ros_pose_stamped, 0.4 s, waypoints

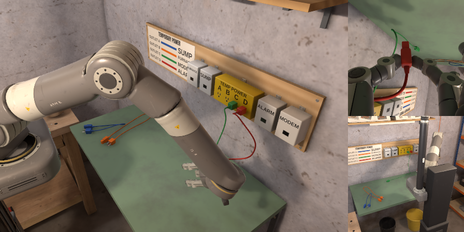R 633 -226 178, 41 64 -65, -89 42 -16, 11, tips 0 -18 174, 30 95 175, 0 17 177, -30 95 176. Camera 150 -733 887, 44 70 -57, 84 -54 -1
pose: {position: {x: 0.6330, y: -0.2263, z: 0.1777}, orientation: {x: -0.516, y: 0.747, z: 0.159, w: 0.387}}
gripper: {position: 0.0109}
thumb: {thumb_x: 0.0000, thumb_y: -0.0177, thumb_z: 0.1743}
index: {index_x: 0.0303, index_y: 0.0951, index_z: 0.1755}
middle: {middle_x: 0.0000, middle_y: 0.0166, middle_z: 0.1768}
ring: {ring_x: -0.0303, ring_y: 0.0947, ring_z: 0.1762}

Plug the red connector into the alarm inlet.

pose: {position: {x: 0.6315, y: -0.2435, z: 0.2223}, orientation: {x: -0.562, y: 0.674, z: 0.068, w: 0.474}}
gripper: {position: 0.0000}
thumb: {thumb_x: 0.0000, thumb_y: 0.0088, thumb_z: 0.1606}
index: {index_x: 0.0303, index_y: 0.0942, index_z: 0.1758}
middle: {middle_x: 0.0000, middle_y: -0.0254, middle_z: 0.1518}
ring: {ring_x: -0.0303, ring_y: 0.0948, ring_z: 0.1761}
